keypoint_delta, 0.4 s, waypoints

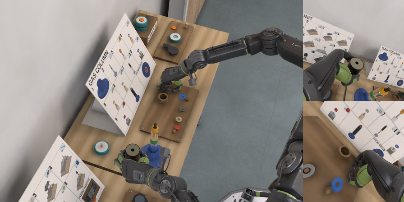R 132 1419 1184, 0 100 0, -100 0 8, 10, tips 17 28 107, 18 63 108, 6 43 75, -10 40 66, -22 39 59. L -16 1190 721, -8 53 84, 100 1 9, 39, tips 15 -18 124, 23 -71 125, 6 -74 125, -10 -43 56, -22 -42 51. Base. Camera 1427, 3 78 62, 100 -4 0

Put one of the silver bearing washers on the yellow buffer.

R501500500490501501511501500t500504498i500498498m500500497r500500497l501501497 L500499500486501498514500501t503472492i499513497m499514495r500500500l500500500 B499500500
